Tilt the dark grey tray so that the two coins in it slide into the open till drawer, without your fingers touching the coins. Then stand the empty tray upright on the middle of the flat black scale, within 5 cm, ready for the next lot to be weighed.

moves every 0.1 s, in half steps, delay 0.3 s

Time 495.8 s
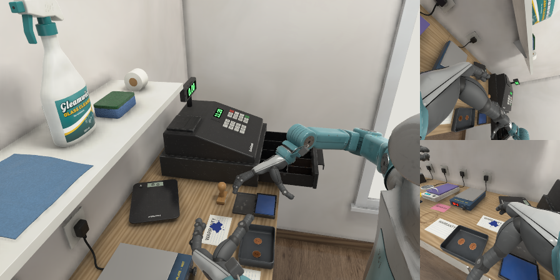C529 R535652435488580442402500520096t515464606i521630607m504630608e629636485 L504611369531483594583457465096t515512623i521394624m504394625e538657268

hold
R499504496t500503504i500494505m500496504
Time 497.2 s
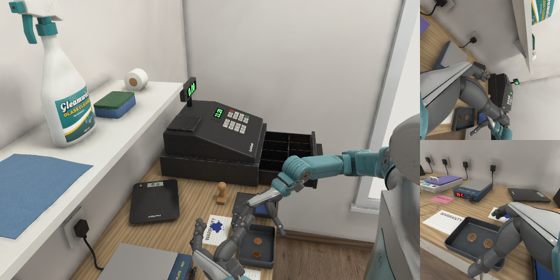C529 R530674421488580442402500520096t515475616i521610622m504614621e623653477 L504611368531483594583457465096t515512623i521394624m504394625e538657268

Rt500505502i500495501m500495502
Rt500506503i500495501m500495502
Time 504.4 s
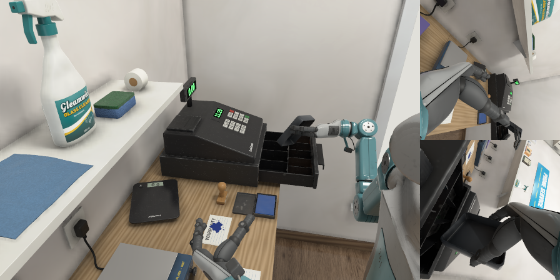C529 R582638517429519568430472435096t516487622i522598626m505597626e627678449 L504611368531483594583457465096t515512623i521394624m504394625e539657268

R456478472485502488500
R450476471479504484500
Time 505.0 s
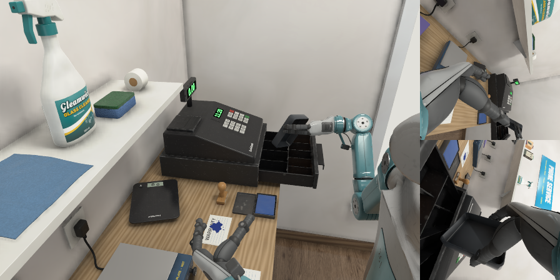C529 R573634511434534566425471440096t516487622i522598627m505597626e627676453 L504611369531483594583457465096t515512623i521394624m504394625e539657268

R433480462469514484500
R431482464469516486500
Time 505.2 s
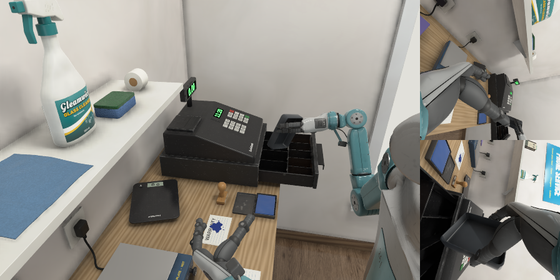C529 R566631507439547564421471446096t516487622i522598627m505597626e626672458 L504611369531483594583457465096t515512623i521394624m504394625e539657268

R430484466469518486500
R432486466470520488500
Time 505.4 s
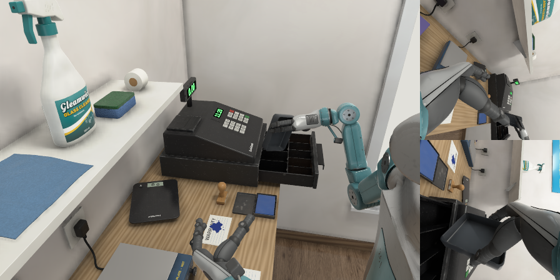C529 R559630502446558561416471454096t516487622i521598627m505597626e625668464 L504611368531483594583457465096t515512623i521394624m504394625e539657268

R436488469470522490500e454450542
R435490471470522490500
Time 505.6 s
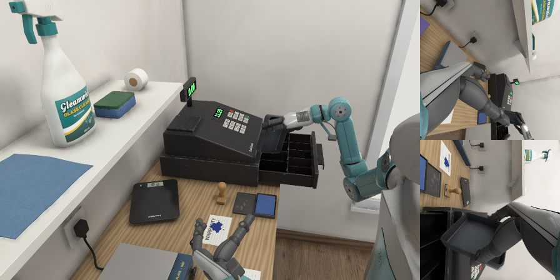C529 R552628498454567558412471463096t516487622i521598627m505597626e622662470 L504611369531483594583457465096t515512623i521394624m504394625e539657268

R437492473471524493500
R439494474470524494500
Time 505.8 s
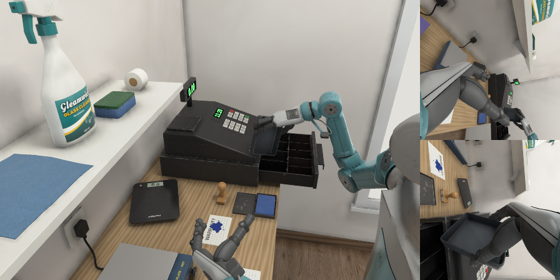C529 R545627495461575553408472473096t516487622i521598627m505597626e617657475 L504611369531483594583457465096t515512623i521394624m504394625e539657268

R439496474470524496500
R439498474470524496500
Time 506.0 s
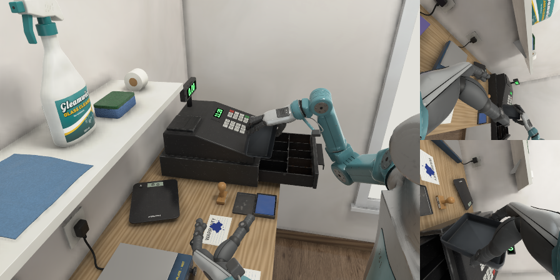C529 R538627492469582548405473484096t516487622i521598627m505597626e612651478 L504611369531483594583457465096t515512623i521394624m504394625e538657268

R438500476471524499500e425482487
R440500478471524499500
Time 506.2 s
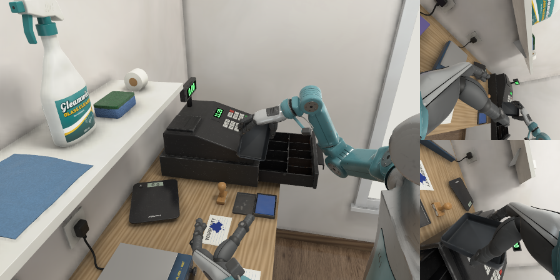C529 R532626489475588541403474496096t516487622i521598627m505597626e606647480 L504611368531483594583457465096t515512623i521394624m504394625e538657268

R440502478471524501500
R441504479470526503500
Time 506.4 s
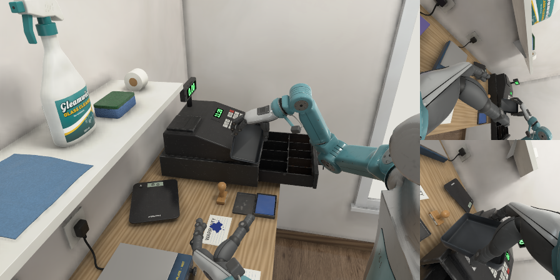C529 R526626486480592534403476508096t516487622i521598627m505597626e598644479 L504611369531483594583457465096t515512623i521394624m504394625e539657268

R443506481470526503500
R442506483472524505500
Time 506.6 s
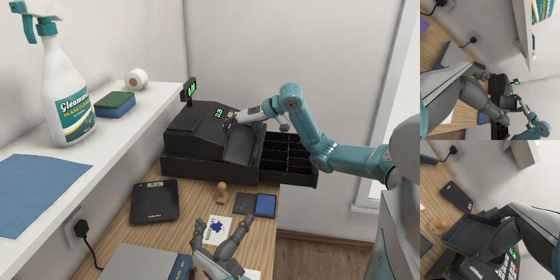C529 R520627484483595525404478519096t516487622i521598627m505597626e590643476 L504611369531483594583457465096t515512623i521394624m504394625e539657268

R444508484471524507500
R446510484471526507500
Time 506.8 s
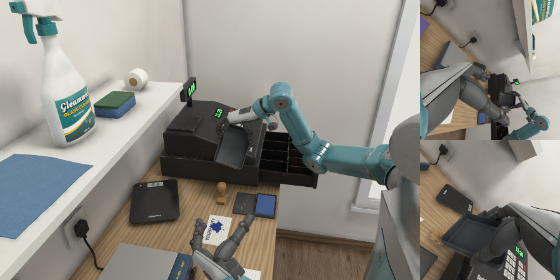C529 R514627481484597516407480531096t516487622i521598627m505597626e584642473 L504611369531483594583457465096t515512623i521394624m504394625e539657268

R448512485473526508500
R448514487473524510500
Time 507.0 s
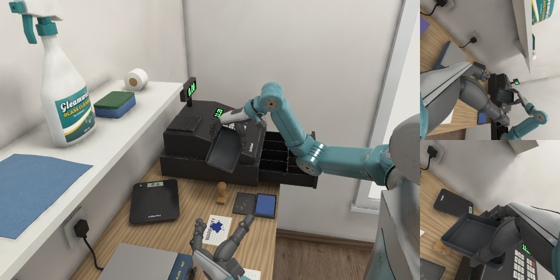C529 R507628479484598507411482541096t516487622i521598627m505597626e579642470 L504611368531483594583457465096t515512623i521394624m504394625e539657268

R449516489474524512500
R451516489474526512500
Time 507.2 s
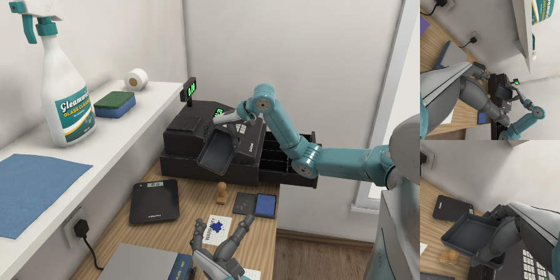C529 R502629477482598498416485551096t516487622i521598627m505597626e575642467 L504611369531483594583457465096t515512623i521394624m504394625e539657268

R452518488476526514500
R452520488476526514500
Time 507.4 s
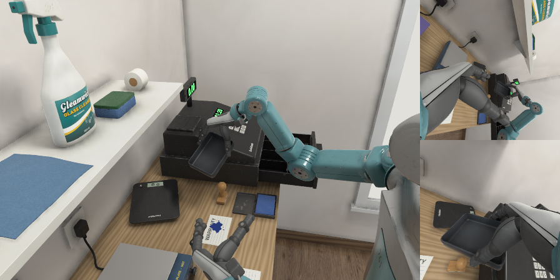C529 R496631475478597490421488560096t516487622i521598627m505597626e572643464 L504611368531483594583457465096t515512623i521394624m504394625e539657268

R451524489478528515500
R449524489480530515500
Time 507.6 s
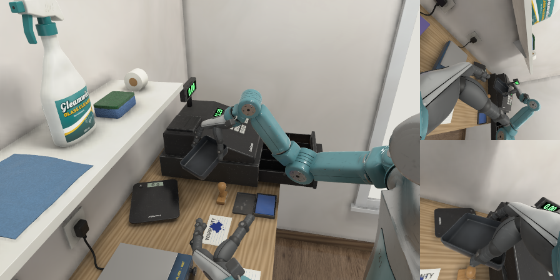C529 R490632474472595483428491568096t516487622i521598627m505597626e569644460 L504611369531483594583457465096t515512623i521394624m504394625e539657268

R449528489482532514500
R449530489486532515500
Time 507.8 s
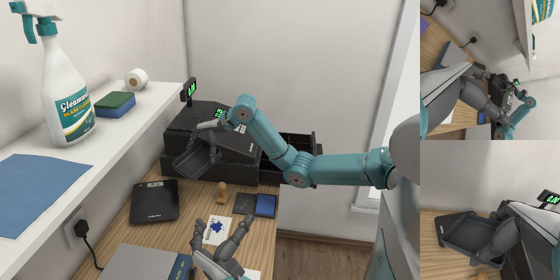C529 R485635472466591478435494576096t516487622i521598627m505597626e567645457 L504611368531483594583457465096t515512623i521394624m504394625e539657268

R445536488488534514500
R441542487491536512500
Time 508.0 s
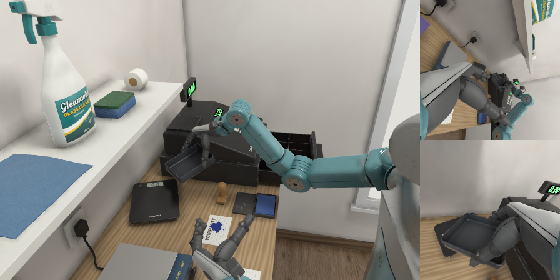C529 R479637471458588476444496583096t516487622i521598627m505597626e565647453 L504611369531483594583457465096t515512623i521394624m504394625e539657268

R433552487494536509500e475492462
R429562488499534504500e474474479
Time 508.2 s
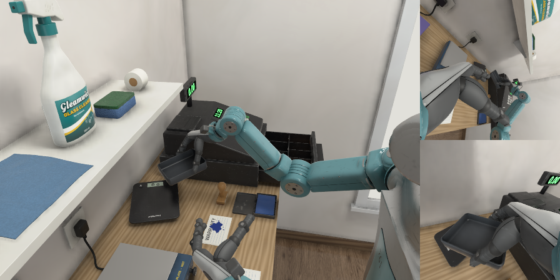C529 R473641470451584477455498589096t516487622i521598627m505597626e563648449 L504611369531483594583457465096t515512623i521394624m504394625e539657268

R432572493500530502500e473466483
R439578497500522502500
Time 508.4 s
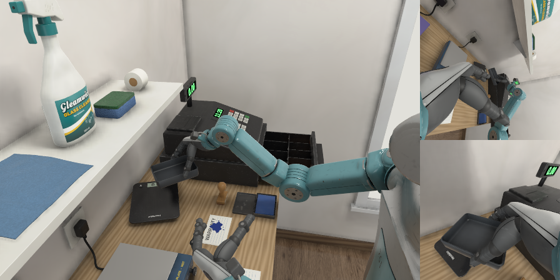C529 R467645469445581481467500595096t516487622i521598627m505597626e560648444 L504611368531483594583457465096t515512623i521394624m504394625e539657268

R455572499
R471560499502504500500
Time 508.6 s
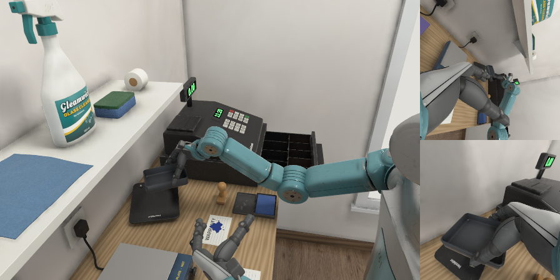C529 R459652468443581487479500598096t516487622i521598627m505597626e557644442 L504611368531483594583457465096t515512623i521394624m504394625e539657268

R485548500
R492536500
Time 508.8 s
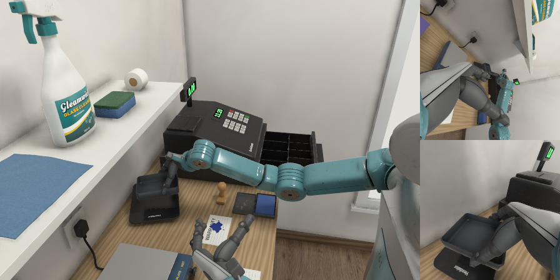C529 R453661468442581491485501599096t516487622i521598627m505597626e555641439 L504611369531483594583457465096t515512623i521394624m504394625e539657268

R496528499
R498524501
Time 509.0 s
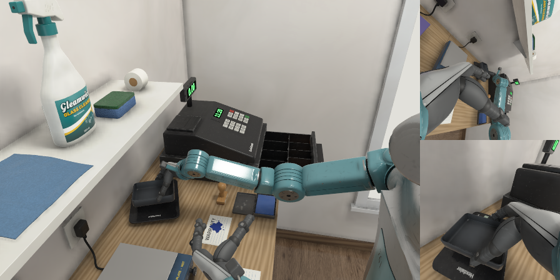C529 R450667468442581492487500599096t516487622i521598627m505597626e554640437 L504611369531483594583457465096t515512623i521394624m504394625e539657268

R500520502
R500516500
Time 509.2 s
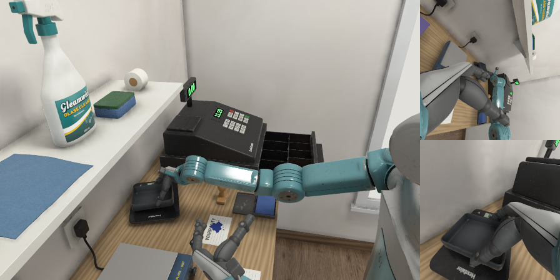C529 R449670468441581492487500599096t516487622i521598627m505597626e553640437 L504611368531483594583457465096t515512623i521394624m504394625e539657268

R500514500
hold
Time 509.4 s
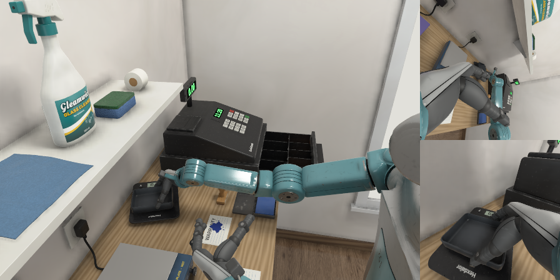C529 R449673468441581492486500599096t516487622i521598627m505597626e553641436 L504611368531483594583457465096t515512623i521394624m504394625e539657268

hold
hold
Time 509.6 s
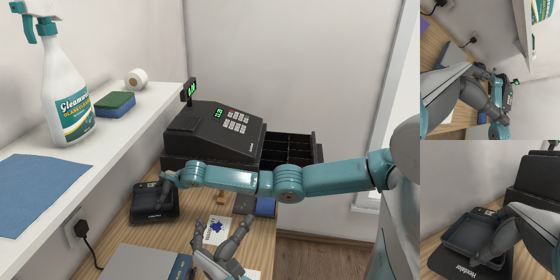C529 R449673468441580492486499599096t516487622i522598627m505597626e553641436 L504611368531483594583457465096t515512623i521394624m504394625e539657268

Rt498507502i499491502m500493501
R500514500t499500500i500501500m500499500
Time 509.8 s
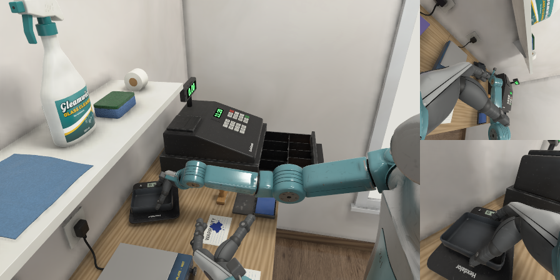C529 R449673468441580492486499599096t517487622i522598627m505597626e553640436 L504611368531483594583457465096t515512623i521394624m504394625e539657268

Rt500499500m500501500
Ri500502499m500502499
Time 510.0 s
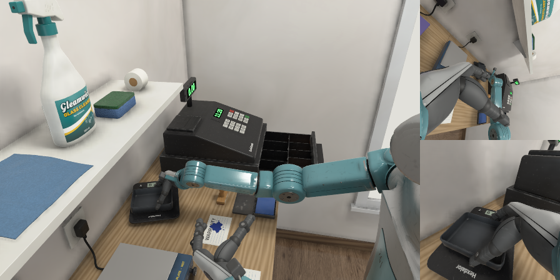C529 R449673468441580492486499599096t517487622i522598627m505597626e553641436 L504611368531483594583457465096t515512623i521394624m504394625e539657268

Rt499500500i500502499m500502500
R502504500t499500500i499502499m500503500
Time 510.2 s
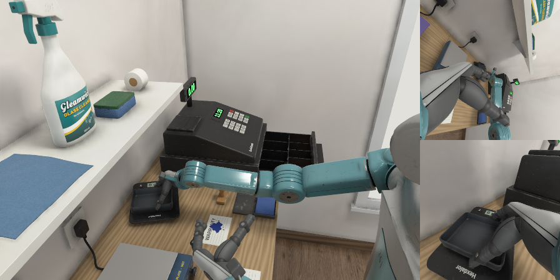C529 R449673468441580492487499599096t517484622i522599626m505597626e553640436 L504611368531483594583457465096t515512623i521394624m504394625e539657268

R502496499t498497498i499512494m500511498
R502484499t498493495i499521487m500516494
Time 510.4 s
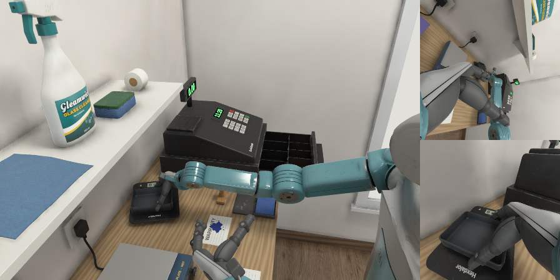C529 R449674468441580492487499599096t517482621i522600626m505599626e553640436 L504611368531483594583457465096t515512623i521394624m504394625e539657268

R504462501t497493495i499522487m499514494
R508440500t499497497i500511492
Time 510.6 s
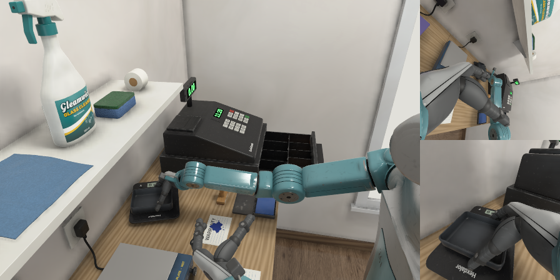C529 R449674468441580492487500599096t517481621i522600626m505601626e553641436 L504611368531483594583457465096t515512623i521394624m504394625e539657268

R522424493t500501500i500499500
R538416487i500495504
